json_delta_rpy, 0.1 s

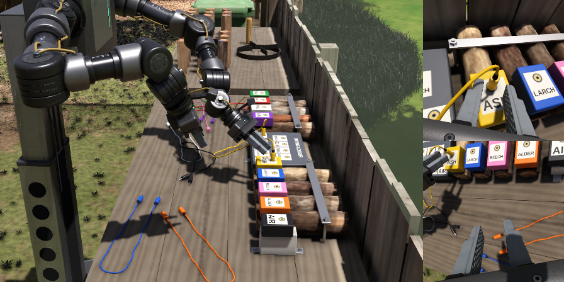R 477 -402 1143, 33 41 -85, 33 -89 -31, 27. L 656 -121 987, 75 -31 -58, -38 -93 0, 26. Base. Camera 589 -1634 1701, -6 91 -42, 100 7 0

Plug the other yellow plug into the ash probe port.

{"left": {"position": {"x": -11.1, "y": 4.3, "z": 12.0}, "rotation": {"roll": -0.6, "pitch": 1.2, "yaw": 0.5}}}
